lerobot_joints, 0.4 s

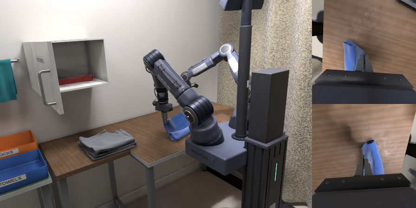R joints 1 47 19 86 -38 62 -57, 520 -125 145, -4 0 -100, -100 -5 4, 3. L joints -2 46 15 96 -37 53 -35, 476 106 114, -5 -2 -100, 97 25 -5, 3. Torso joints 538. Base. Camera -726 942 665, 81 -52 -28, -55 -83 -6
{"right_j1.pos": 1.2, "right_j2.pos": 47.2, "right_j3.pos": 19.4, "right_j4.pos": 85.8, "right_j5.pos": -38.2, "right_j6.pos": 62.5, "right_j7.pos": -56.9, "right_grip.pos": 3, "left_j1.pos": -2.0, "left_j2.pos": 46.0, "left_j3.pos": 15.0, "left_j4.pos": 96.2, "left_j5.pos": -36.9, "left_j6.pos": 52.7, "left_j7.pos": -35.4, "left_grip.pos": 3, "t1.pos": 538.1, "forward.pos": 0.0, "left.pos": 0.0, "turn_left.pos": 0.0}

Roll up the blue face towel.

{"right_j1.pos": 0.7, "right_j2.pos": 45.7, "right_j3.pos": 20.5, "right_j4.pos": 81.8, "right_j5.pos": -37.1, "right_j6.pos": 66.3, "right_j7.pos": -59.6, "right_grip.pos": 4, "left_j1.pos": -1.6, "left_j2.pos": 43.3, "left_j3.pos": 17.7, "left_j4.pos": 89.4, "left_j5.pos": -35.2, "left_j6.pos": 61.4, "left_j7.pos": -43.8, "left_grip.pos": 0, "t1.pos": 538.2, "forward.pos": -0.1, "left.pos": 0.2, "turn_left.pos": 0.0}
